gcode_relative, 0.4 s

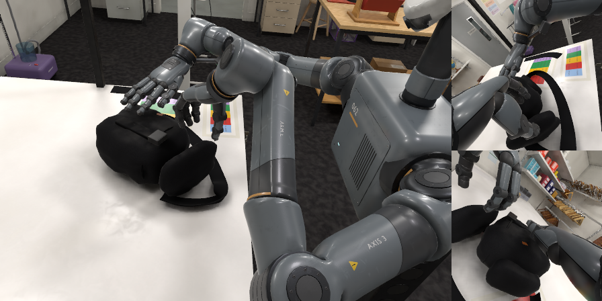R 583 -151 122, 16 21 -97, 61 75 26, 27, tips 58 103 74, 33 140 100, 6 153 101, -22 144 97. L 472 -32 168, 1 0 -100, -71 70 0, 56, tips 16 -10 124, 27 -83 125, 6 -83 125, -16 -83 121. Camera 457 556 598, -5 -76 -65, -100 -1 9

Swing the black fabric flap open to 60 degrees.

T1 G91 G1 X-1.0 Y4.0 Z-31.9 A0.4 B0.4 C0.0 S26.8
T2 G91 G1 X-0.7 Y4.1 Z-51.4 A-0.3 B-0.3 C-0.4 S56.1
